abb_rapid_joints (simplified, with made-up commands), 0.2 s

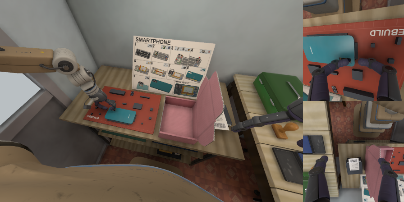R joints 148 39 -107 137 -70 43 99, 254 -239 276, 0 0 -100, 0 100 0, 126, tips 0 -74 146, 0 74 147. L joints 96 58 -117 105 -57 6 48, 353 331 17, -1 -24 -97, -3 97 -24, 21, tips 0 19 130, 0 -19 131. Torso joints 482. Base. Camera 93 19 542, 57 15 -80, 25 -97 0
T_ROB_R: MoveAbsJ [147.6,38.9,-106.7,137.2,-70.5,43.5,99.5], v10, fine, tool0;
T_ROB_R: g_MoveTo 126.1;
T_ROB_R: Set_thumb [0.0,-74.4,146.1];
T_ROB_R: Set_index [0.0,73.6,146.7];
T_ROB_L: MoveAbsJ [95.8,57.9,-116.9,105.1,-57.0,6.3,47.9], v10, fine, tool0;
T_ROB_L: g_MoveTo 20.9;
T_ROB_L: Set_thumb [0.0,18.9,130.4];
T_ROB_L: Set_index [0.0,-18.6,130.6];
Set_torso [481.7];
Set_base [0.0,0.0,0.0];

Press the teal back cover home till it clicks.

T_ROB_L: MoveAbsJ [96.2,58.1,-116.7,105.3,-57.4,6.4,48.0], v20, fine, tool0;
T_ROB_L: g_MoveTo 20.7;
T_ROB_L: Set_thumb [0.0,19.4,130.3];
T_ROB_L: Set_index [0.0,-18.8,130.6];
Set_base [0.1,-0.1,0.0];
